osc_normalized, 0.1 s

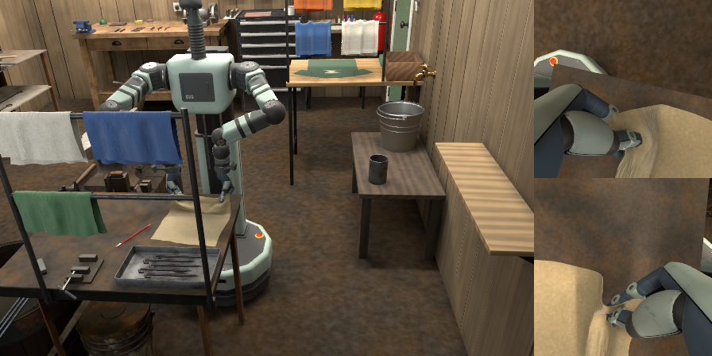R 424 -44 772, 53 49 -69, -48 -49 -72, 0, tips 12 38 103, 18 41 105, 3 37 105, -11 38 102. L 421 142 772, 65 -26 -72, 62 -36 69, 0, tips 13 -36 105, 18 -42 105, 3 -39 106, -11 -39 102. Base. Camera 1966 574 1724, -87 -14 -47, -13 99 -4

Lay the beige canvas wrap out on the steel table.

[-0.048, -0.002, -0.037, -0.002, 0.037, 0.000, 1.00, 0.000, 0.000, 0.000, 0.000, 0.000, 0.000, 0.000, 0.000, 0.000, 0.000, 0.000, 0.000, -0.046, -0.004, -0.034, -0.005, 0.034, 0.001, 1.00, 0.000, 0.000, 0.000, 0.000, 0.000, 0.000, 0.000, 0.000, 0.000, 0.000, 0.000, 0.000, 0.000, 0.000, 0.000]
